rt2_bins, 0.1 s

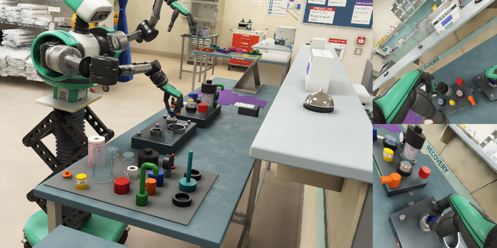R 465 32 107, 0 1 -100, 92 38 1, 9, tips 14 34 124, 24 58 126, 6 57 125, -10 43 58, -22 41 52. L 426 252 447, 0 0 -100, -100 0 0, 96, tips 15 12 123, 21 -106 124, 4 -106 125, -13 -107 122, -28 -104 102. Base. Camera 818 -1459 575, -18 93 -33, 97 21 8

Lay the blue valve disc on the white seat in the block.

0 128 128 125 128 128 128 255 128 128 128 128 128 128 128 128 128 128 128 128 128 128 128 128 128 128 128 128 128 0 128 128 128 128 128 128 128 128 128 128 128 128 128 128 128 128 128 128
